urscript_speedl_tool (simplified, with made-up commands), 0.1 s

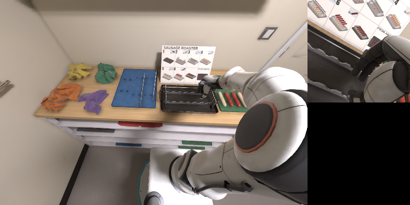R 325 555 489, -4 100 2, 14 -2 99, 30, tips 21 41 177, 34 92 178, 9 92 178, -14 57 94, -30 55 85. Base. Head 3 53. Camera 1535, 0 80 60, 100 0 0

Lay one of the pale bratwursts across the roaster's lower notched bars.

speedl(in_tool([-0.004, 0.004, 0.002, 0.00, 0.00, 0.00]), a=5)
rq_move(199)
set_thumb([0.000, 0.000, 0.000])
set_index([0.000, 0.000, 0.000])
set_middle([0.000, 0.000, 0.000])
set_ring([0.000, 0.000, 0.000])
set_little([0.000, 0.000, 0.000])
set_base([0.002, -0.274, 0.00])
set_head([0.00, 0.00])
